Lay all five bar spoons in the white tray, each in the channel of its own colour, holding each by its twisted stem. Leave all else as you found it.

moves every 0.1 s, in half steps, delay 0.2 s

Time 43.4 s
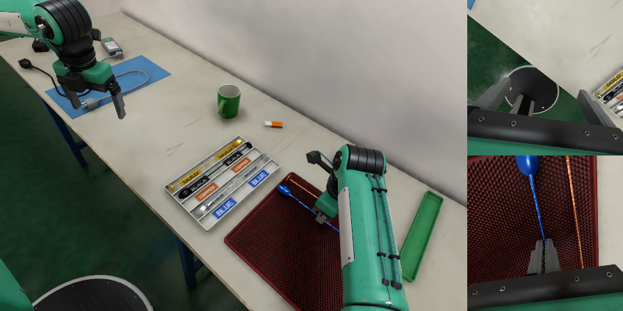C549 R566645328500600500570500571002e542594238 L423610377500600500597500478110e341574415

R460452517500532500500e500482518
R460470517500536500500e500488518
R458480517500538500500e500490518
R458488515500536500500
R456488517500536500500
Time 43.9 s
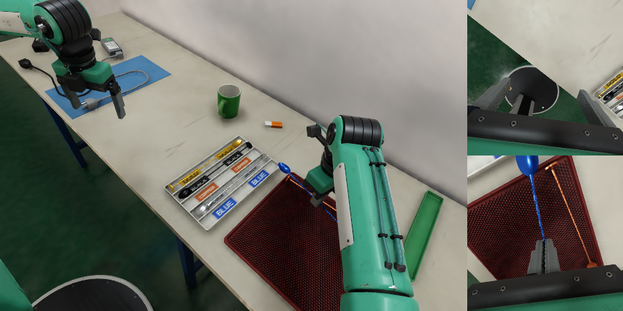C549 R558631331501600500586499551002e542589240 L423610377500600500597500478110e341574415

R458492517500536500500
R458494517500536500500
R460498517500536500500
R458500517500536500500
R458500515500536502500
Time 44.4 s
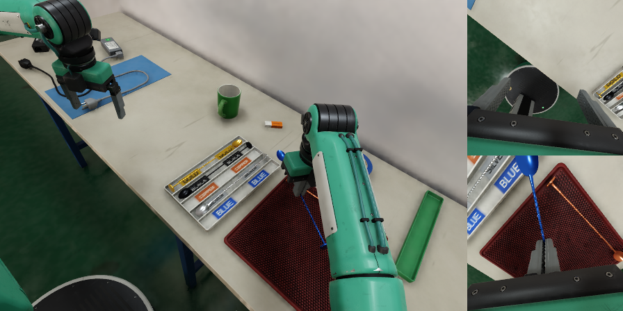C549 R546629336501600500599499516002e542589245 L423610377500600500597500478110e341575415

R458500515500536502500
R458502517500536500500
R458504517500536500500
R460504515500534500500
R460504517500536500500e497500526
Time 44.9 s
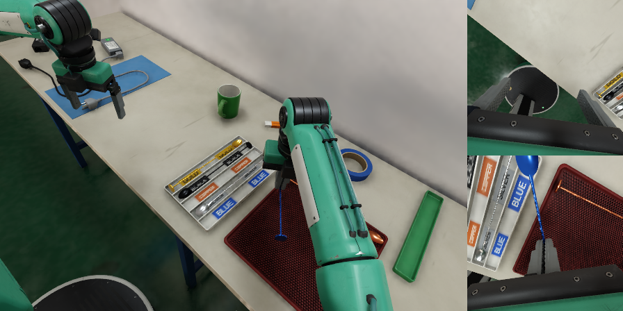C549 R536630341500600500598500482002e541590250 L423610377500600500597500478110e341575415

R458504517500536500500e497496528
R458508515500536500500
R460512515500536500500
R462512515500534500500
R464516513500530500500
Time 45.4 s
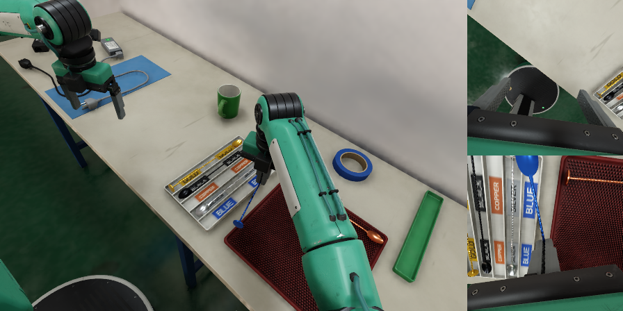C549 R525632346500600500587500450002e540590256 L423610377500600500597500478110e341575415

R470520511500524500500
R480522507500518500500
R488522504502510500500
R494512502502504500500
hold
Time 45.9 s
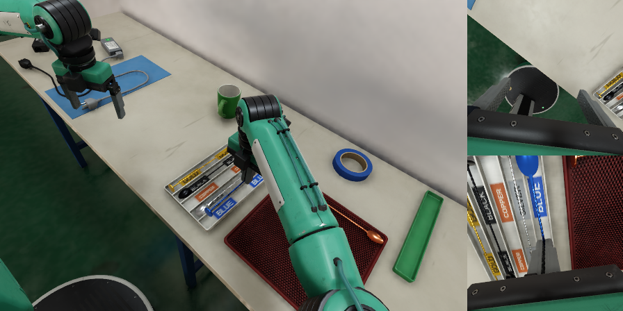C549 R518637349500600499574500432002e540593259 L423610377500600500597500478110e341575415

R498498498
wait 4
R500498498
hold
hold
hold
R498510498
R498524500
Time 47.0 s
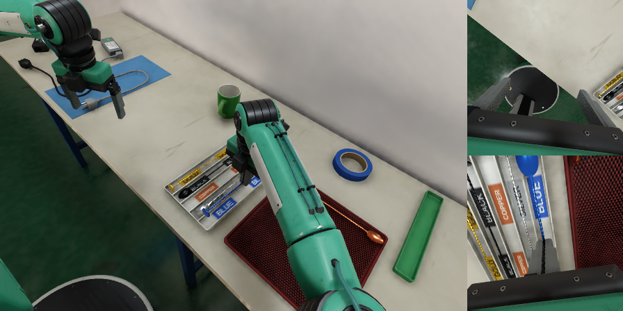C549 R518639349500600500573500431002e540594259 L423610377500600500597500478110e341575415

R500532500498502500500
R500532500
R498528498
R498526498
R498518498
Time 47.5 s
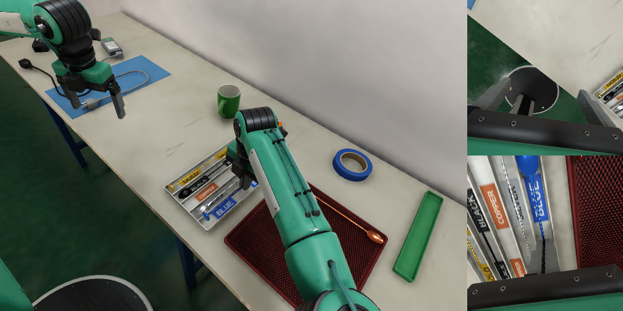C549 R518646349500600499572500430002e539597259 L423610377500600500597500478110e341575415

R498512498502500500510
R498506498502500500506
hold
hold
hold
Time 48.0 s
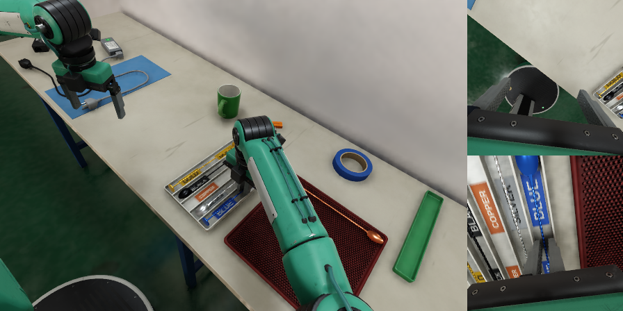C549 R518651349500600500572500430007e539599259 L423610377500600500597500478110e341575415

hold
hold
R498478500e500486506
R500456500500498498500e500478508
R508430498500492498500e502470502
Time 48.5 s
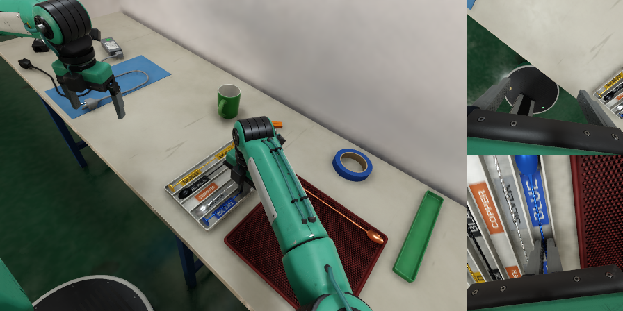C549 R518650349500600500572500430007e539599259 L423610377500600500597500478110e341575415

R516416496500484500527e502464502
R530422493500474500500e502466498
R538440493500466500500e502472496
R542460491500462500500
R544470491500462500500
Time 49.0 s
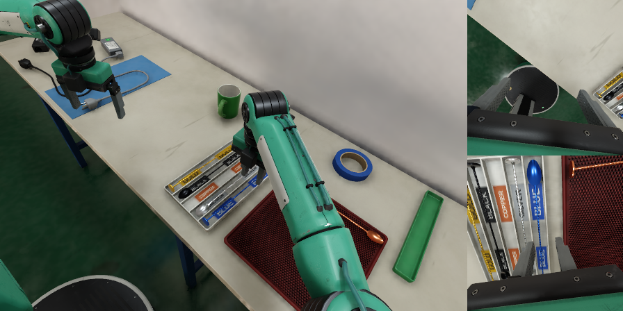C549 R524631348500600500584500445034e540589258 L423610377500600500597500478110e341574415

R542478493500464500500
R542482493500462500500
R542488491498462500500
R542490491500462500500
R542494493500462500500
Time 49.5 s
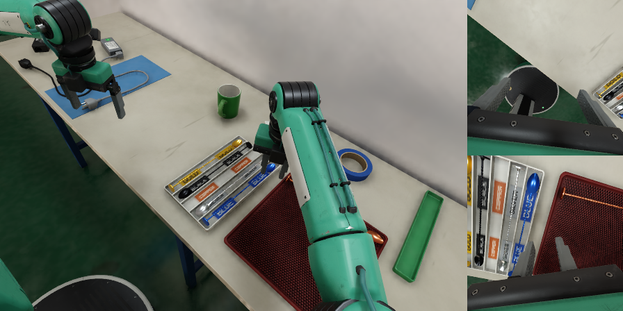C549 R534626347500600500597500474034e540587256 L423610377500600500597500478110e341575415

R542496491500462498500
R542496491500464498500
R542496493500464500500
R542498493500462500500e500496502
R542498493500462500500e500492500 Le502500500
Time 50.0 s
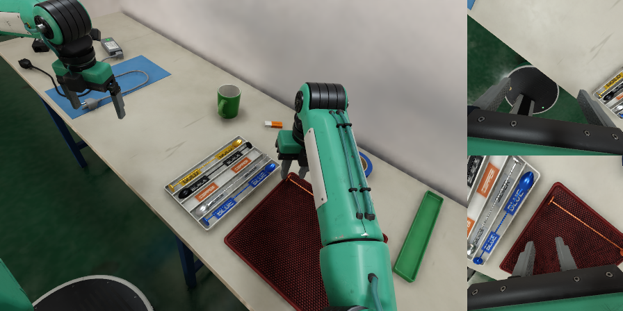C549 R548625345500600500599500512034e541587254 L423610377500600500597500478110e341575415

R542498491500462500500
R542498491500462498500
R542496493502462498500
R540496493502462500500
R542498493500462500500
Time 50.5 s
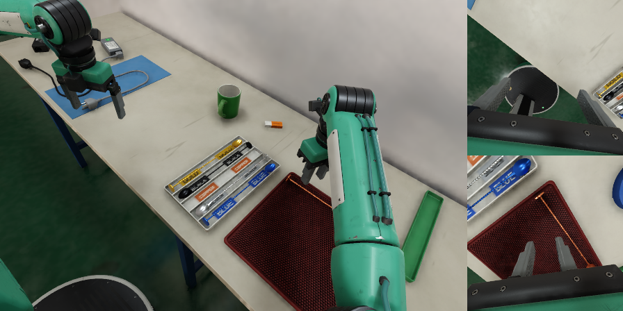C549 R559625343500600500589500546034e541586253 L423610377500600500597500478110e341574415

R540498493500464500500
R536498493500468498500
R530498493500472498500
R522496495500480498500
R514496496500486500500
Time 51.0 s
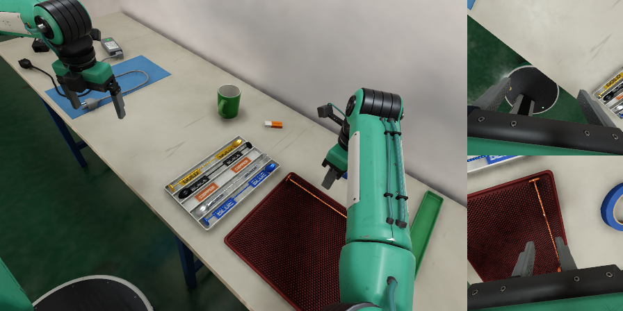C549 R570625341500600500569500572034e541586254 L423610377500600500597500478110e341574415

hold
hold
hold
hold
R504514494
R510534488
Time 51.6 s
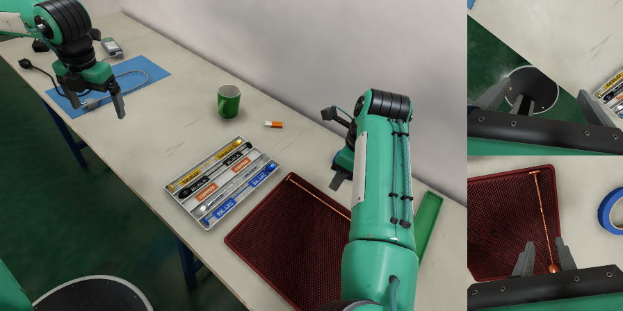C549 R572625341500600500565500576034e541586254 L423610377500600500597500478110e341574415

R518560482e502520490
R520578481
R514578486
R504570492
R500550496
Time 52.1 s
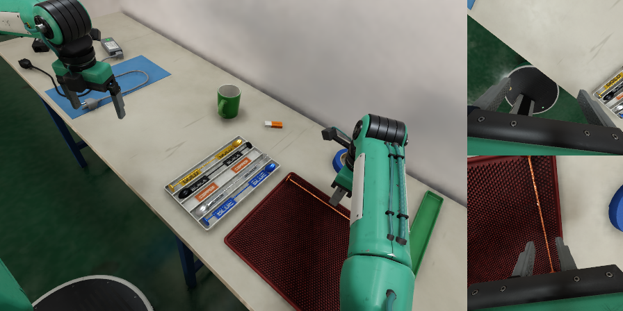C549 R576641337500600500565500576034e541592251 L423610377500600500597500478110e341574415

R498532498
R498512498
R498502500
hold
R496498500500500500466
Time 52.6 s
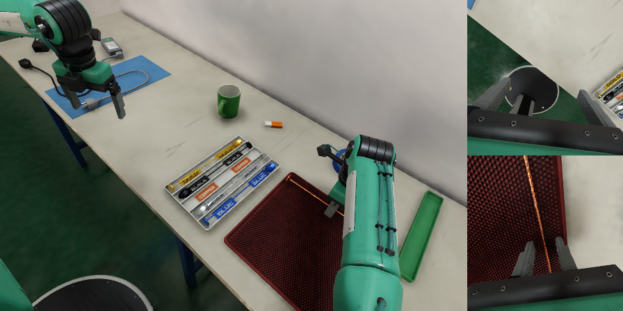C549 R577650337500600500565500576034e541595251 L423610377500600500597500478110e341574415

hold
hold
hold
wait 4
R498478498502500500500
R496456500
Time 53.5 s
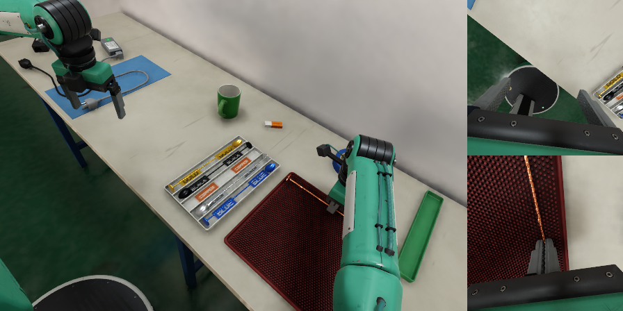C549 R577650337500600500565500576002e541595251 L423610377500600500597500478110e341574415

R486430502500508500500e500472506
R470416509500518500500e500464508
R454428513500526500500
R444450517500534500500
R440470520500538500500
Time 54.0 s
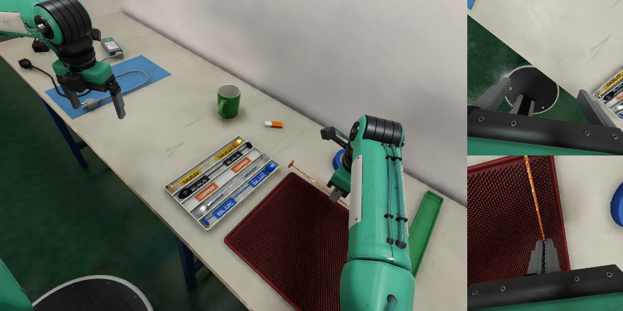C549 R573635338500600501571499570002e541590250 L423610377500600500597500478110e341574415

R440480520500538500500
R440486518500538502500
R440492518500538502500
R440498518500538500500
R440500518500536500500e499498520
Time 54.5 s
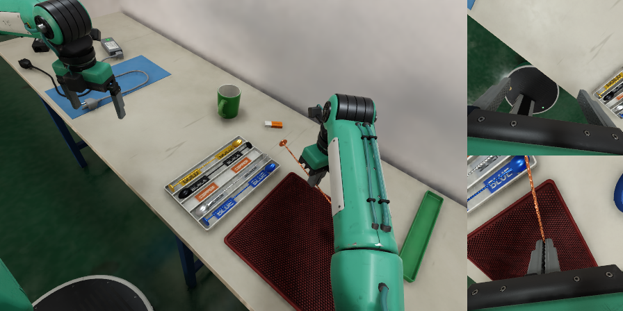C549 R556629344500600501593500538002e541588252 L423610377500600500597500478110e341574415

R438500520500536500500
R440500520500538500500
R440500518500538502500
R440500518500538502500
R440502518500538500500
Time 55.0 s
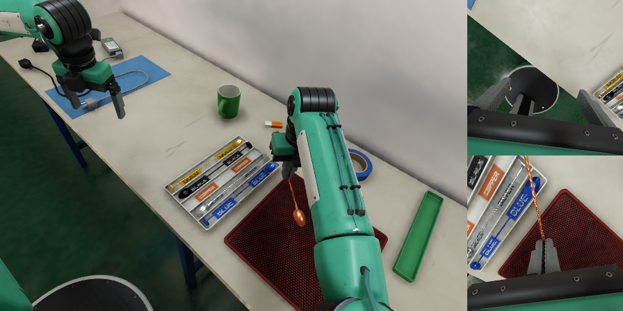C549 R540629349500600500600500503002e540589257 L423610377500600500597500478110e341574415

R440502518500538500500
R440502520500538500500e495498526
R438502520500538500500
R440504518500538500500
R440506518500538500500
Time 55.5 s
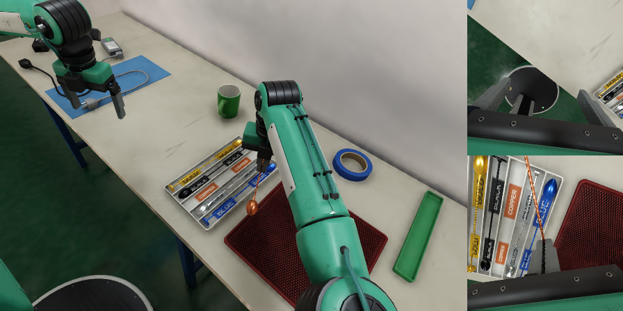C549 R524630354501600500595499468002e539589263 L423610377500600500597500478110e341575415

R442510517500538500500
R442514517502536502500
R448518515502532502500
R458522513500526500500
R470526509500518500500
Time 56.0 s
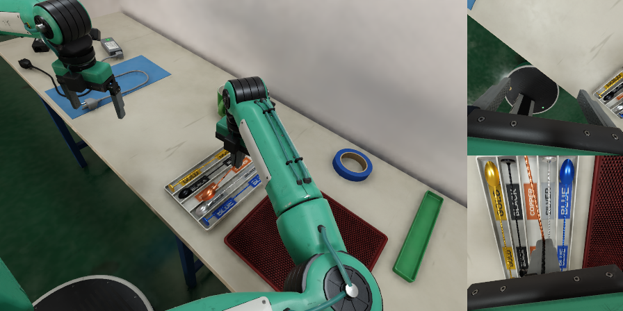C549 R510634359500600501580500440002e537591270 L423610377500600500597500478110e341575415

R482526504500510500500
R494514500
R498502498502502500500
hold
hold
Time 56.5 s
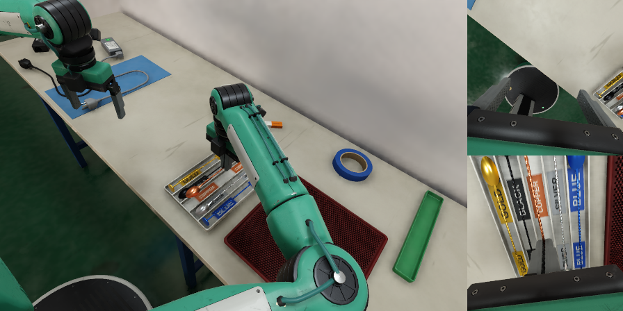C549 R505639361500600500573500431002e536594273 L423610377500600500597500478110e341575415

R500510500498500500500
R500524500
R500532500
R500534498e498512502
R498530498
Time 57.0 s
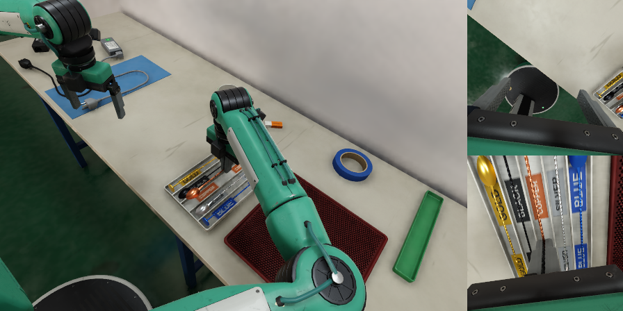C549 R505643361500600500572500431002e535596274 L423610377500600500597500478110e341575415

R498526498
R498520498
R500514498500500500510
R500504498500500500506
hold
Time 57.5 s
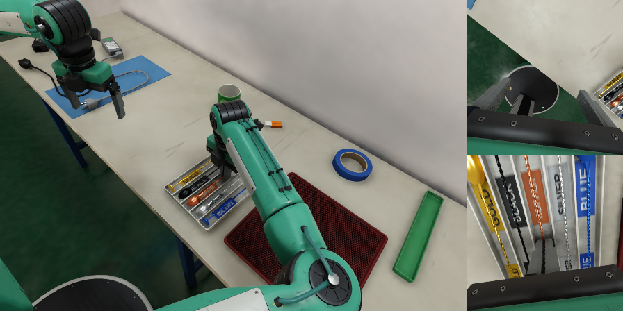C549 R505650361500600500572500431002e535599273 L423610377500600500597500478110e341574415

hold
hold
hold
R498484500
R498466498500500498500
R498442496
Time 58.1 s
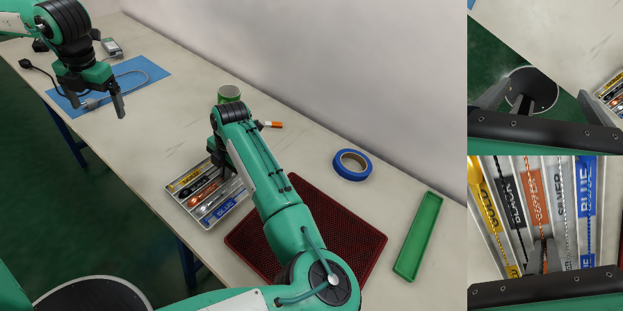C549 R505651361500600500572500431007e535599273 L423610377500600500597500478110e341574415

R494424494500500500540
R488410488500500500540e502454502
R482408482500500500540
R477408477500500500540
R475416473500500500540e500448496
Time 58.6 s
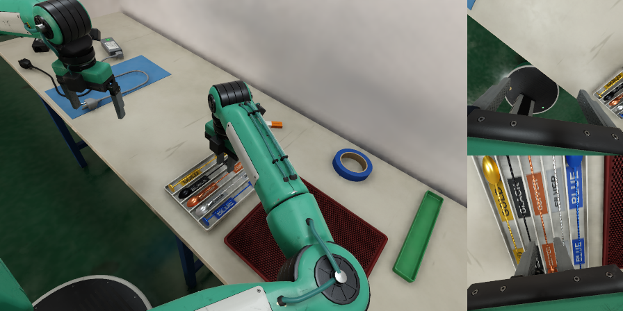C549 R504635360500600500572500431039e536592273 L423610377500600500597500478110e341574415

R477430475500500500537e500442492
R479442479e498454496
R484458484e498466496
R488472488e498472496
R494486494e498486500
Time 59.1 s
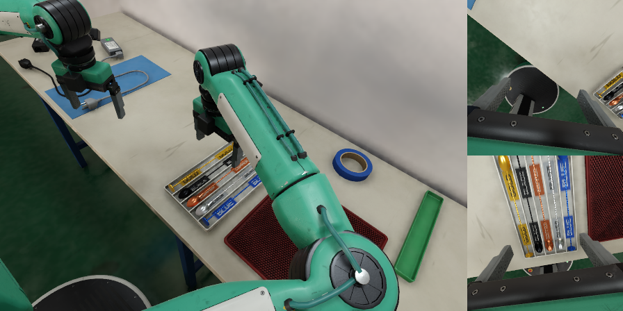C549 R498614354501600500572500431109e536578271 L423610377500600500597500478110e341574415

Re498502506
hold
hold
hold
hold
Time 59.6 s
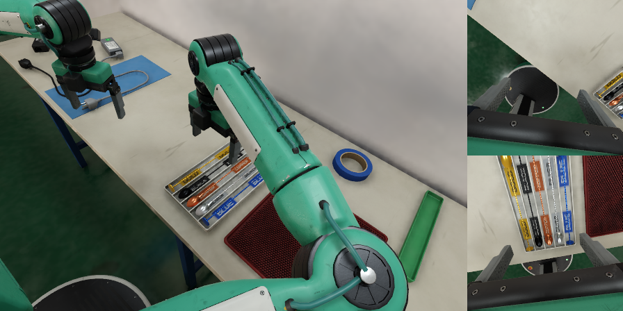C549 R497611353500600500572500431109e536575271 L423610377500600500597500478110e341574415

hold
hold
hold
hold
hold
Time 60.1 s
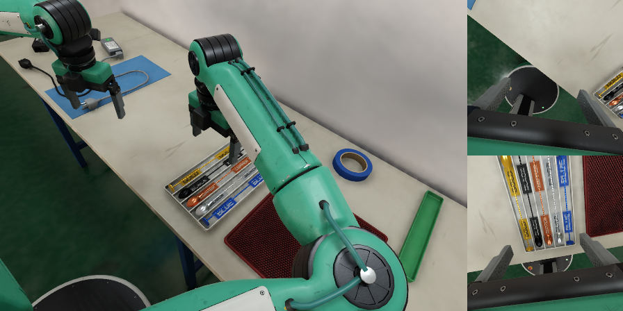C549 R497611353500600500572500431109e536575271 L423610377500600500597500478110e341574415

hold
hold
hold
hold
hold
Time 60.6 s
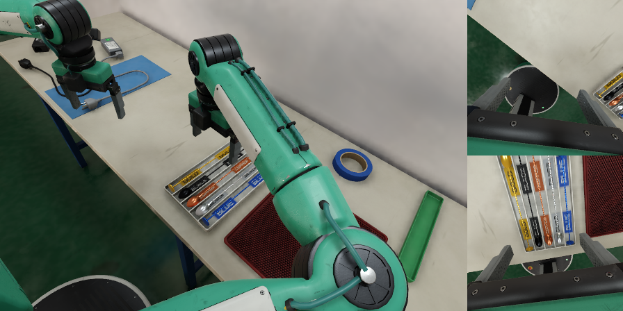C549 R497611353500600500572500431109e536575271 L423610377500600500597500478110e341574415

done
